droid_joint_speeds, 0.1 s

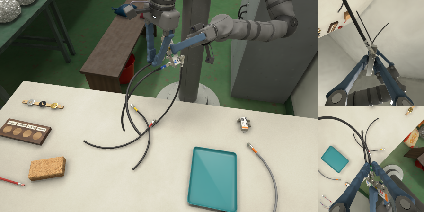R joints 89 8 -63 56 115 -142 -44, 692 -103 289, 16 -14 -98, -65 -76 0, 6. L joints 41 27 -57 110 -11 -28 29, 626 -58 281, 75 -65 13, 42 62 67, 16. Camera 1228 13 753, -61 -13 -78, -16 99 -4

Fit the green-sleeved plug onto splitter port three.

[0.00, -0.01, 0.00, -0.01, -0.01, 0.00, -0.01, 0.98, 0.00, 0.00, 0.00, 0.00, 0.00, 0.01, 0.00, 1.00]
